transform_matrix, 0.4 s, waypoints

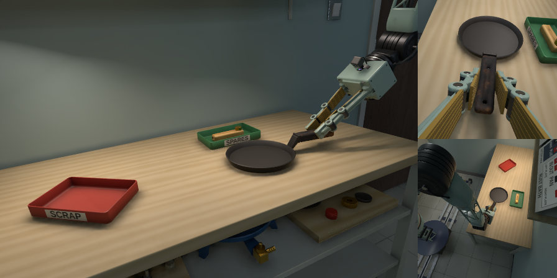R 768 353 864, 10 76 -65, 99 -14 0, 31. Camera 241 927 1115, 87 -35 -34, -40 -91 -8
matrix: 0.090 0.991 0.104 0.768 0.639 -0.137 0.757 0.353 0.764 -0.002 -0.645 0.864; gripper: 0.031

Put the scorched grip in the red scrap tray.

matrix: 0.090 0.991 0.103 0.754 0.640 -0.137 0.756 0.260 0.763 -0.002 -0.646 0.874; gripper: 0.020
